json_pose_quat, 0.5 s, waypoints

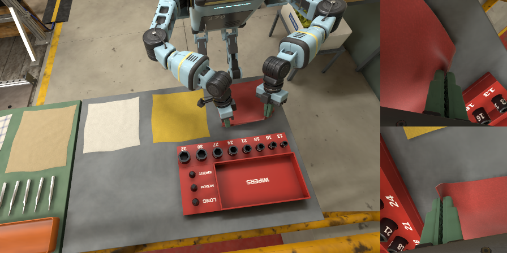R 701 -108 34, 32 19 -93, -94 1 -33, 2. L 679 71 35, 40 3 -92, 77 53 35, 2. Base. Camera 1029 -267 775, -42 0 -91, 12 99 -6
{"right": {"position": [0.701, -0.108, 0.034], "rotation": [0.184, -0.703, 0.685, -0.051], "gripper": 0.002}, "left": {"position": [0.679, 0.071, 0.035], "rotation": [0.173, 0.469, 0.859, 0.110], "gripper": 0.002}, "base": [0.000, 0.000, 0.000]}

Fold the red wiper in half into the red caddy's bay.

{"right": {"position": [0.713, -0.109, 0.027], "rotation": [0.185, -0.703, 0.685, -0.055], "gripper": 0.000}, "left": {"position": [0.692, 0.072, 0.029], "rotation": [0.172, 0.469, 0.859, 0.112], "gripper": 0.000}}
